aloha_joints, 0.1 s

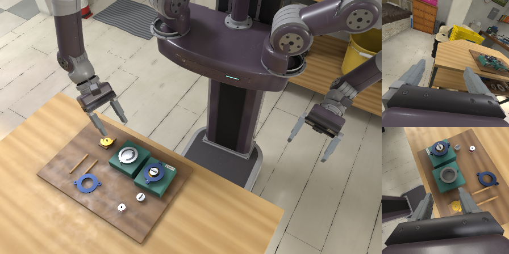R joints 25 35 19 115 69 39 18, 404 -202 113, 20 56 -81, 95 -32 2, 62. L joints 104 58 23 128 -104 -66 158, 227 340 120, 96 -17 -24, -14 -98 12, 94. Torso joints 729. Base. Camera 827 285 876, -54 -28 -79, -45 89 -1
[1.813, 1.008, 0.406, 2.240, -1.818, -1.155, 2.758, 1.00, 0.432, 0.604, 0.324, 2.000, 1.212, 0.683, 0.313, 0.66, 0.729, 0.000, 0.000, 0.000]

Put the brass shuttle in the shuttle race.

[1.813, 1.009, 0.406, 2.239, -1.818, -1.156, 2.758, 1.00, 0.469, 0.669, 0.323, 1.941, 1.222, 0.654, 0.345, 0.66, 0.729, 0.000, 0.000, 0.000]
